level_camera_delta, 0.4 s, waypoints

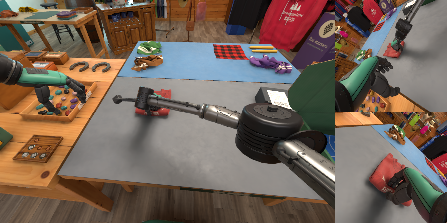R -88 485 461, 0 100 8, 4 -8 100, 19, tips 15 29 124, 21 63 126, 4 63 125, -12 61 122, -28 61 109. L -311 302 318, 0 100 1, -72 0 -70, 60, tips 15 -9 124, 21 -84 125, 4 -85 125, -13 -85 121, -28 -87 109. Base. Head 6 40. Camera 505, -1 73 69, 100 1 0

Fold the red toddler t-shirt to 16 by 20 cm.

R501505504499500500486t500507500i500491500m500493501r500490500l501492500 L500500501500500500501t500500500i500500500m500500500r500500500l500501500 B500500500
